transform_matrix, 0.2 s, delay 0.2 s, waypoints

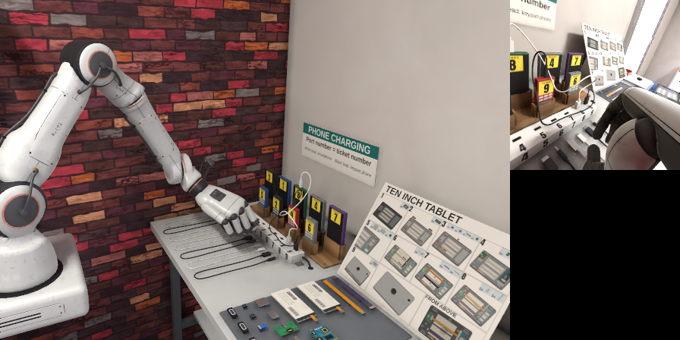R 670 78 61, 41 0 -91, 38 -91 18, 1, tips 24 50 154, 26 84 156, 9 62 105, -14 57 94, -31 56 85. Base. Camera 134 -944 662, 46 83 -32, 88 -48 3
matrix: 0.829 0.385 0.405 0.670 0.423 -0.906 -0.005 0.078 0.365 0.175 -0.914 0.061; gripper: 0.001; thumb: 0.024 0.050 0.154; index: 0.026 0.084 0.156; middle: 0.009 0.062 0.105; ring: -0.014 0.057 0.094; little: -0.031 0.056 0.085
base: 0.000 0.000 0.000

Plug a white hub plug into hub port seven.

matrix: 0.907 0.055 0.418 0.681 0.041 -0.998 0.043 0.077 0.420 -0.022 -0.907 0.031; gripper: 0.002; thumb: 0.024 0.050 0.155; middle: 0.009 0.062 0.106; little: -0.030 0.056 0.085
